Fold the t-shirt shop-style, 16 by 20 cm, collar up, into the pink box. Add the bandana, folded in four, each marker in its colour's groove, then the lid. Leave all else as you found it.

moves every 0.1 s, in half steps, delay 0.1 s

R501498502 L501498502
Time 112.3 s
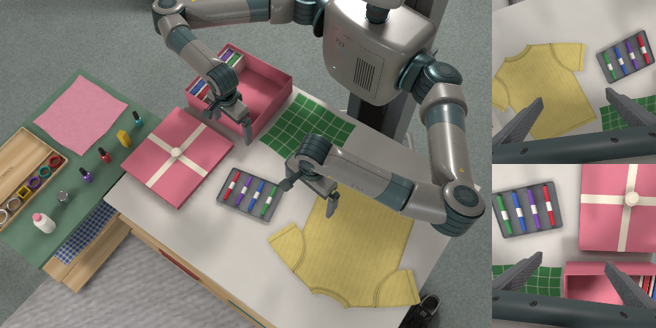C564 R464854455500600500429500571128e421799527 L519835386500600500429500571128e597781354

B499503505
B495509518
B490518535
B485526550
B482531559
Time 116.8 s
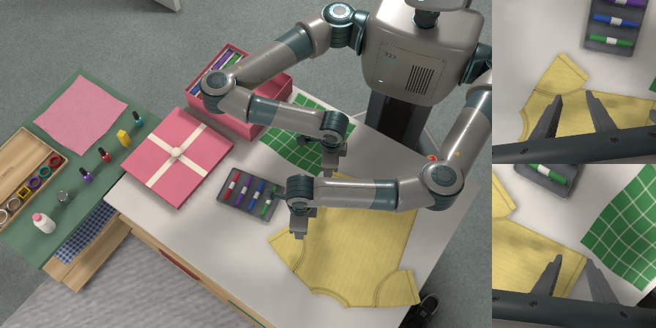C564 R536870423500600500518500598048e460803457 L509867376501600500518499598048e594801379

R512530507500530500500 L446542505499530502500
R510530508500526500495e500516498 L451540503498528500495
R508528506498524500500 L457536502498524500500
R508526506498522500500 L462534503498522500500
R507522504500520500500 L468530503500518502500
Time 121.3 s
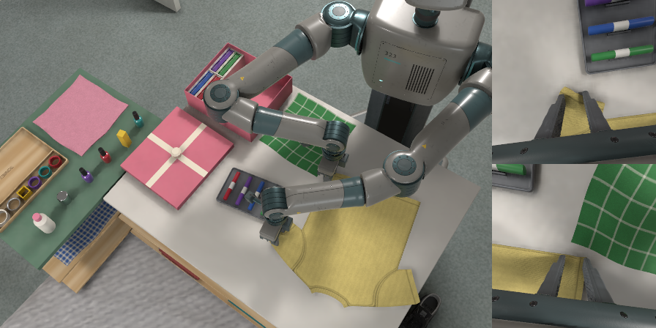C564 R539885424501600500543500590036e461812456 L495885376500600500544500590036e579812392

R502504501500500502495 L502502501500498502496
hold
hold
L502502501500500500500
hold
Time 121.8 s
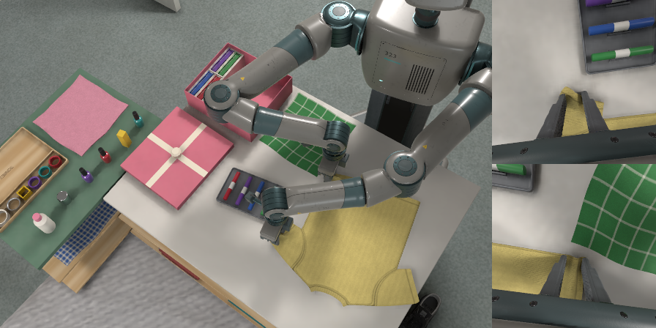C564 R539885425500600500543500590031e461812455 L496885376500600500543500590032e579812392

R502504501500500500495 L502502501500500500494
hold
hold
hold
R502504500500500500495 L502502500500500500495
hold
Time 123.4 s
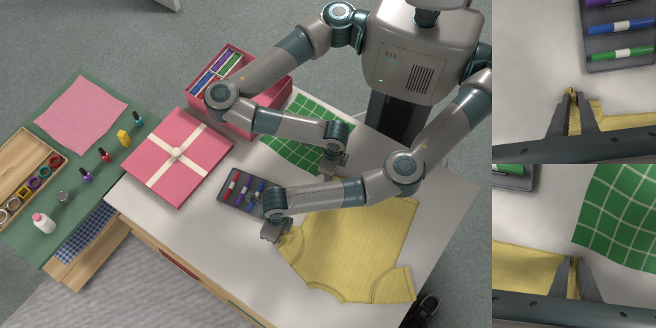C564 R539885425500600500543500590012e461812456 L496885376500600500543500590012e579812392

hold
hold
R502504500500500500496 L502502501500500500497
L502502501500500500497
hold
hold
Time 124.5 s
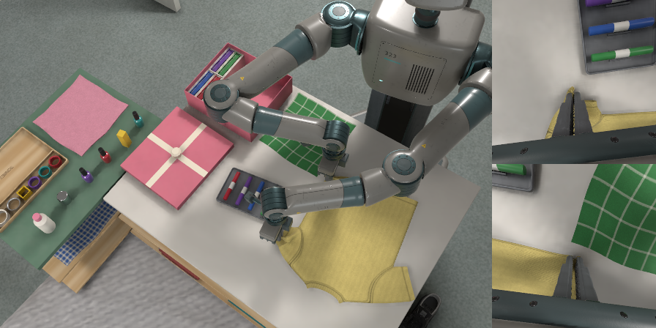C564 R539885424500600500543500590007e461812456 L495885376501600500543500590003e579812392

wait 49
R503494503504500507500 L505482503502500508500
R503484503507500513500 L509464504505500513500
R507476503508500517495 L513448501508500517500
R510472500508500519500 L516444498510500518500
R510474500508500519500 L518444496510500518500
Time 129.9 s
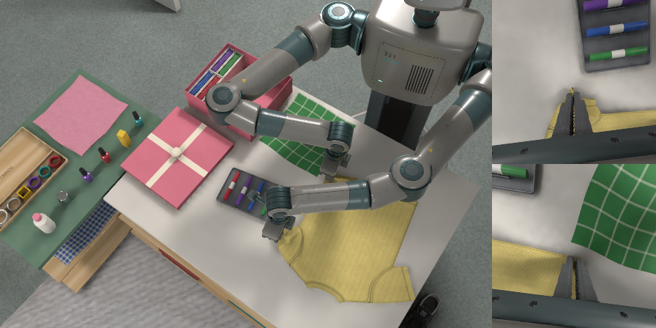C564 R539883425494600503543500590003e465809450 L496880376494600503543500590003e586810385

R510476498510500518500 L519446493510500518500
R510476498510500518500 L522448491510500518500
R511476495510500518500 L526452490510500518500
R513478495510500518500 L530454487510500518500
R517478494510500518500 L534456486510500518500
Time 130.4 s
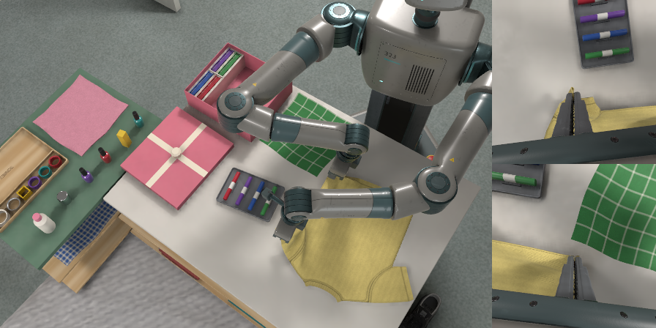C564 R541878424481598510543499590003e474803440 L500869375481598510543499590003e599808375

R517480494509500519500e555466454 L535458483510500518500e567494463
R519482493508500519500e555458456 L539460483510500518500e570496465
R519482493508500519500e556452460 L541462480508500519500e569502463
R520482491510500516500e559458461 L542464480508502519500
R520484491510500516500e561460463 L544470479510502518500
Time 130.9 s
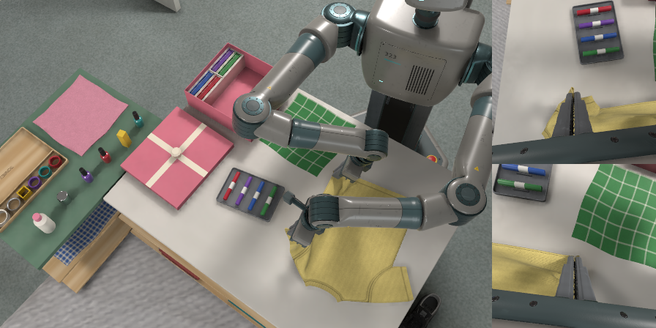C564 R544874422468594516543499590003e486795431 L508861371469594516543499590003e615808367

R520486491510500516500e564462464 L546472477510500518500
R520488491508500519500e564462466 L548476476510500516500
R522488491508500519500e566464468 L550478476510500516500
R522488491508500519500e571468469 L550484476508500517500
R522490491510500516500e571472471 L550488476508500519500
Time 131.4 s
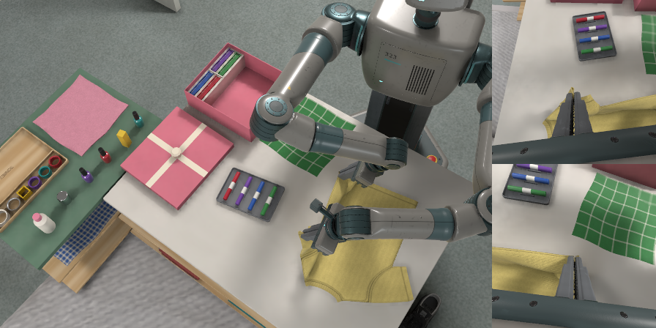C564 R548872420457588522544499590003e501787424 L517856366458588522544498590003e631812362

R522492491510500516500e570476473 L550492476508500519500
R522494491508500517500e572482473 L550494476510500518500
R522496491508500519500e572484475 L548498476510500518500
R519498492508500517500e571488477 L546502477510500516500
R513498495507500511500e550492486 L533502484
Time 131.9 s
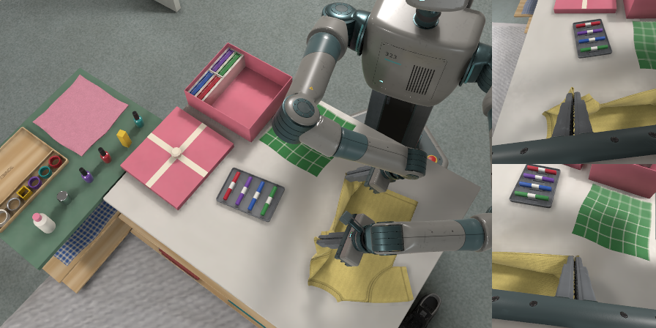C564 R553871417446580528544498590003e516782419 L528855360446580528544498590003e646819360

R508500498503500505500
L504498499500500502500
hold
hold
hold
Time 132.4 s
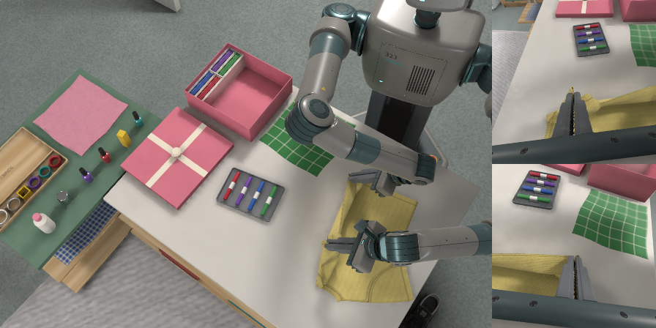C564 R554871417443577530544498590003e519781418 L531856359444577530544498590003e649821360

hold
R499498504
R497498505 L497500505
hold
L497500505
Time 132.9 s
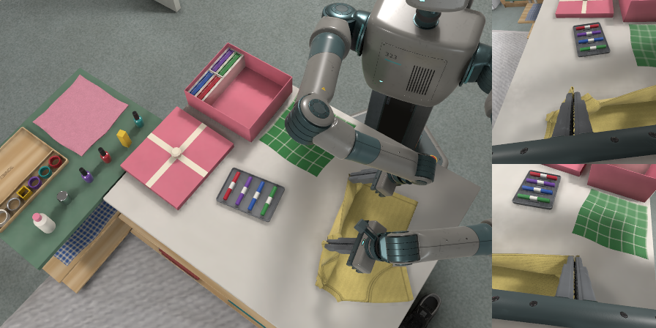C564 R554871417443577530544498590003e519781418 L531856359443577530544498590003e649821360

R499500504
hold
hold
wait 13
R506500499503500505500e523500493 L513502495501500506500
R511500495505500511500e548498487 L528508487505500511500
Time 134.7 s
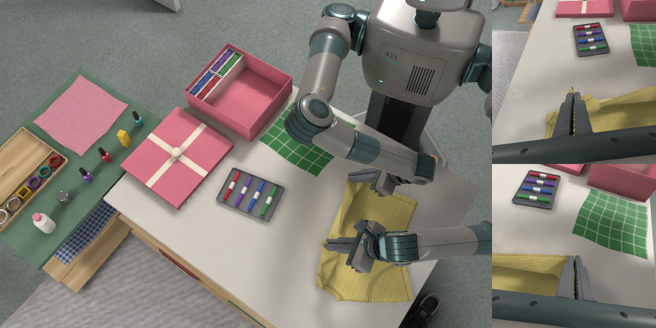C564 R554871417443577530544498590003e520781418 L531856359443577530544498590003e650821360

R517502494508500517500e570496483 L541514480508500517500
R521504493508500519500e572502483 L544518479508500519500
R519506493508500517500e568512484 L542522480508500519500
R515508494508500517500e560522484 L537524481508500519500
R513510495510500516500 L535528482510500518500
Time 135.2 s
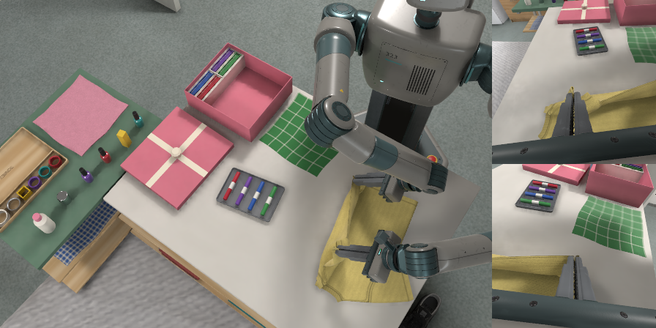C564 R558872415434567534544498590003e534782415 L540860354434567534544498590003e662831361

R513512495510500516500 L531532484510500516500
R513512495508500517500 L529534485508500515500
R514514497505500513500 L528538487505500513500
R510514498 L524540490504500509500
R508516500503500503500 L521542493
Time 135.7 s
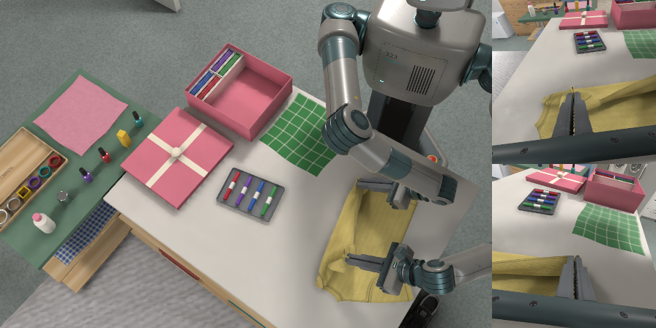C564 R561875413428558538545498589003e543788412 L546868351428558538545497589003e669840364

R506518499 L515542492
R504518501 L513544493
R504518501 L509546496
R502518501 L508546498
L504532501
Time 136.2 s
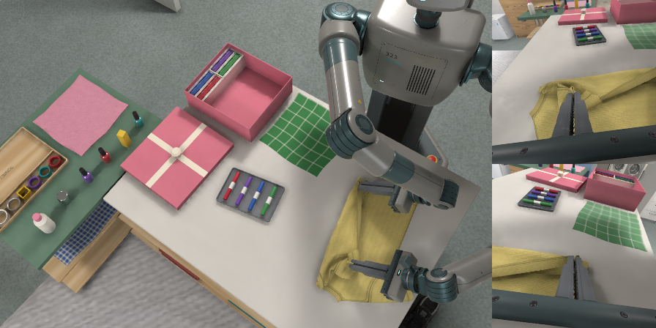C564 R562879413427557538545497589003e545792411 L549878350427557538545497589003e671846366

L500516502
hold
R499500504
hold
hold
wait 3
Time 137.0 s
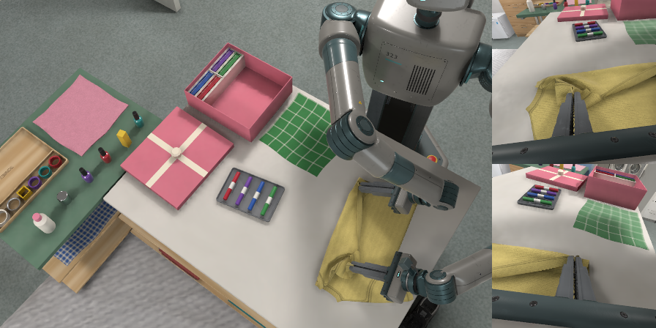C564 R562880413427557538545497590003e546792411 L549880350427557538544497590003e671847367

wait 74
R499498502 L498496500
R499490502 L496480501
R497480503 L494460499
R495472503 L490444502e491470488
R493468506498500499500 L487440507498500499500
R492468508496500493500 L484440510494500493500
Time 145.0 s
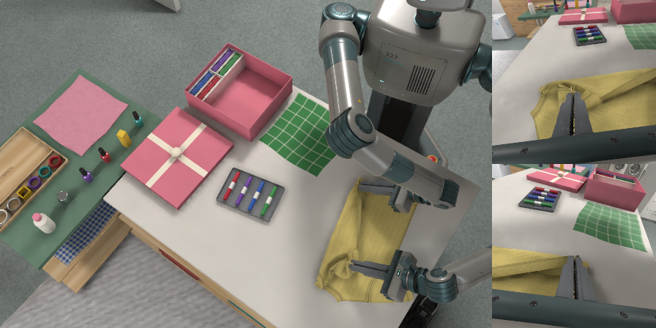C564 R561876413427558538544497590003e544789412 L547873350427557538544497590003e670843365

R490470509493500487500 L480442513491500488500
R488472509491500481500 L473444515490500482500
R486474510489500480500 L469446518489500478500
R484476512489502478500 L464452521489500478500
R482478512489502478500 L462454521487500478500
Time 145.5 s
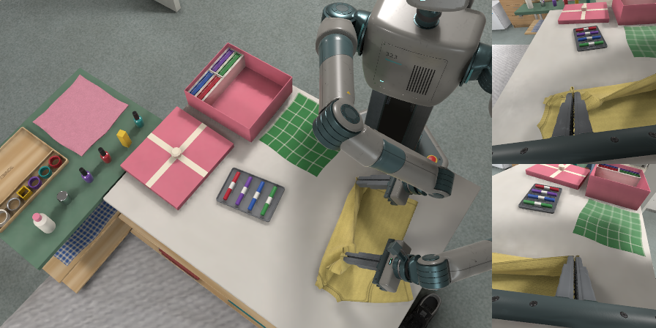C564 R559871414435568533544498590003e534781415 L542862352435568534544497590003e663832361

R482480512489502478500 L458460524487500478500
R480482513489500478500 L457462525487500478500e428434490
R479484515489500478500 L453468528487500478500
R477486516489500478500 L452472530487500478500
R475490516489500478500e426476534 L450478530487500478500
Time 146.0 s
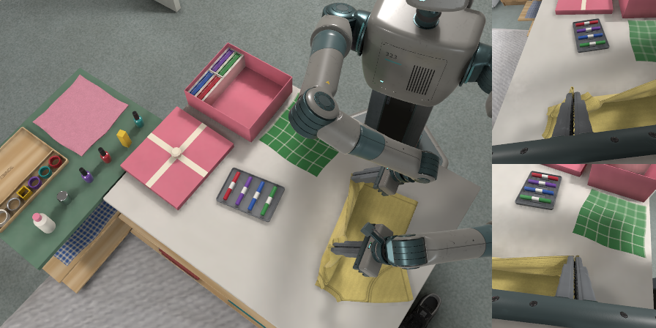C564 R555867416446580527543499590003e519774420 L533855357447580528544498590003e649819359

R475494516489502478500e424484534 L448484531489500478500
R475496516489502478500e422488537 L446488531489500478500
R475500516489500478500 L444494532487500478500
R475502516489500478500 L444500532487500478500
R475504516489500478500 L444504532487500478500
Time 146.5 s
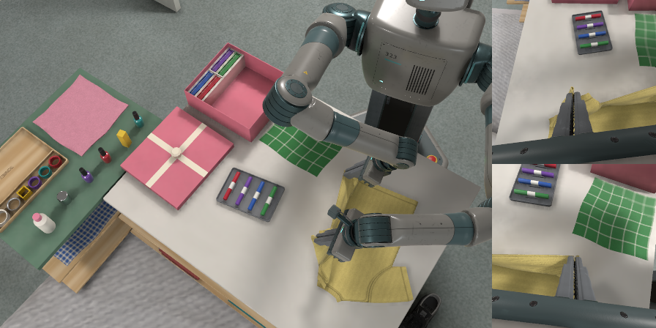C564 R550867419460589520543499590003e503771428 L522853363460589521544498590003e631809362

R475506516491500478500 L444510532487498478500
R475510516491500478500 L446514531487498478500
R477514516489500478500 L448520531487500478500
R479516515489500478500 L450524530487500478500
R480518513489500478500 L451528528487500478500e403482552
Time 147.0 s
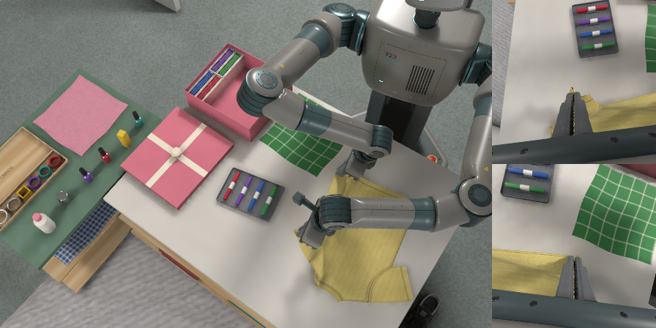C564 R544869422475596513543499590003e486774437 L510857369475596513544499590003e611804369

R480518513489500478500 L455534527487500478500
R480520513489500478500 L457538525487500480500
R482522512489500478500 L458542524487500480500
R484526512489500480500 L462546521487500480500
R486528510489500480500 L468550520487500478500
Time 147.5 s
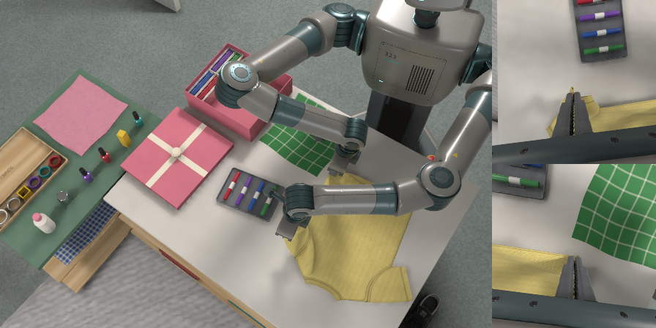C564 R540874424490599505543500590003e471780448 L500865374490599506543499590003e592803381

R490528509490500482500 L473552517488500482500
R492528508492500485500e458532541 L477552516490500486500
R494528508 L482554512
R497530505 L486556510
R497532503 L491558506
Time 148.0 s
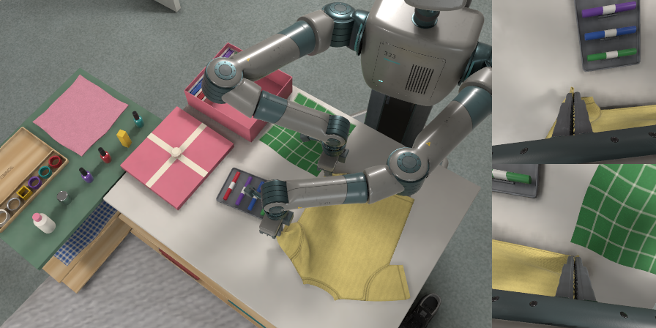C564 R538880426500600500543500590003e464787455 L495877377500600500543500590003e579808392

R499530502 L495556505
R500522502 L499542504
R502512501500500500510 L500524502500500500510
R502504501500500500507 L502508501500500500507
R502502501500500500507 L502500501500500500506
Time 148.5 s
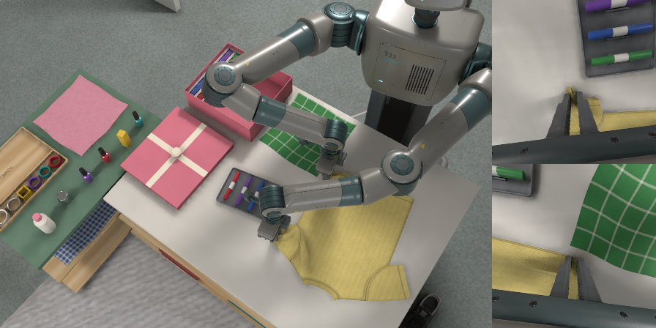C564 R537885426500600500543500590010e463790455 L494885377500600500543500590011e578813393

hold
hold
hold
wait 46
R502500501500500500510 L504500501500500500510
hold
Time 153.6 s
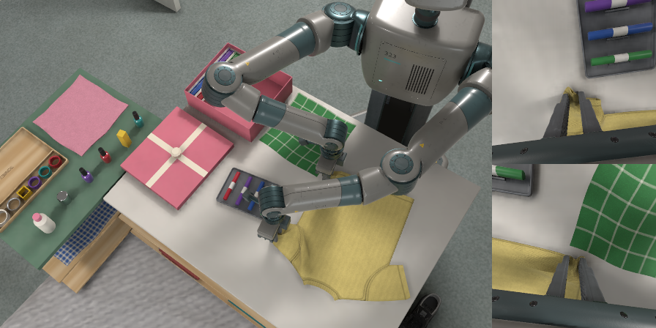C564 R537885426500600500543500590023e463790455 L494885377500600500543500590020e577813394

hold
hold
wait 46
R502500500500500500512 L502500501499500502512
hold
L504500501500500500500
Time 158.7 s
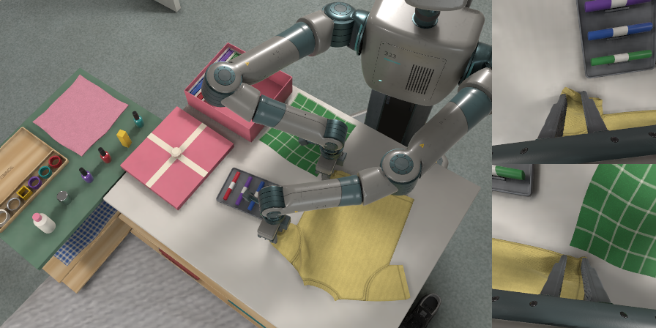C564 R537885426500600500543500590042e463790455 L494885377500600500543500590041e578813393

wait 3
R502500501
hold
hold
R500496502 L502494501
R500492502 L502490501500500500503
